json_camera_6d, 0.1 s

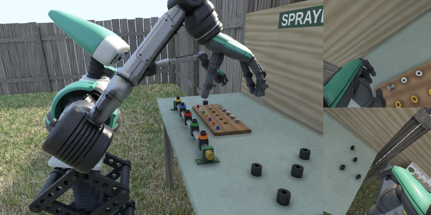R 159 -37 510, 6 95 31, 99 -8 8, 96, tips 15 -12 123, 21 106 124, 4 106 125, -13 107 122, -28 104 102. L 355 -127 1373, 5 95 31, -97 11 -19, 21, tips 17 -21 106, 17 -72 108, 6 -44 74, -10 -40 66, -21 -39 60. Base. Camera 485, -5 -95 -31
{"right": {"position": [0.159, -0.037, 0.510], "rotation": [-0.100, -0.299, 0.949, 0.993, -0.084, 0.078], "gripper": 0.096, "thumb": [0.015, -0.012, 0.123], "index": [0.021, 0.106, 0.124], "middle": [0.004, 0.106, 0.125], "ring": [-0.013, 0.107, 0.122], "little": [-0.028, 0.104, 0.102]}, "left": {"position": [0.355, -0.127, 1.373], "rotation": [0.220, 0.288, -0.932, -0.974, 0.115, -0.195], "gripper": 0.021, "thumb": [0.017, -0.021, 0.106], "index": [0.017, -0.072, 0.108], "middle": [0.006, -0.044, 0.074], "ring": [-0.010, -0.040, 0.066], "little": [-0.021, -0.039, 0.060]}, "base": [0.000, 0.000, 0.000]}

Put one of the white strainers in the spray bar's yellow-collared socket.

{"right": {"position": [0.160, -0.037, 0.511], "rotation": [-0.100, -0.298, 0.949, 0.993, -0.082, 0.079], "gripper": 0.096, "thumb": [0.015, -0.012, 0.123], "index": [0.021, 0.106, 0.124], "middle": [0.004, 0.106, 0.125], "ring": [-0.013, 0.107, 0.122], "little": [-0.028, 0.104, 0.102]}, "left": {"position": [0.356, -0.126, 1.375], "rotation": [0.221, 0.287, -0.932, -0.974, 0.114, -0.196], "gripper": 0.021, "thumb": [0.017, -0.022, 0.106], "index": [0.017, -0.073, 0.108], "middle": [0.006, -0.044, 0.075], "ring": [-0.011, -0.040, 0.066], "little": [-0.021, -0.039, 0.060]}, "base": [0.017, 0.015, 0.003]}
